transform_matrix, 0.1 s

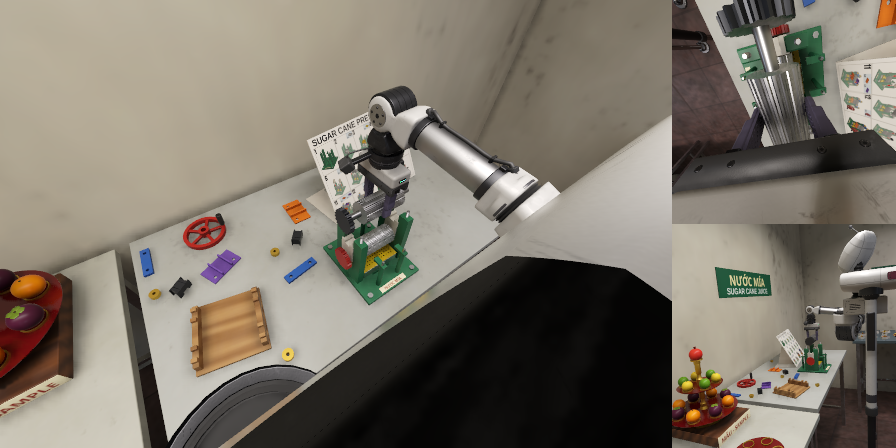R 541 -372 239, -1 0 -100, 100 0 -1, 55. Base. Head -34 49. Camera 235 -45 666, 54 -37 -75, -56 -83 0
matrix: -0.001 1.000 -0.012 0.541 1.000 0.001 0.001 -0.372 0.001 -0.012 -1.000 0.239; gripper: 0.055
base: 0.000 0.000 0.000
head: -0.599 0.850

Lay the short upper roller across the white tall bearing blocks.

matrix: 0.000 1.000 -0.011 0.541 1.000 0.000 0.002 -0.371 0.002 -0.011 -1.000 0.244; gripper: 0.045
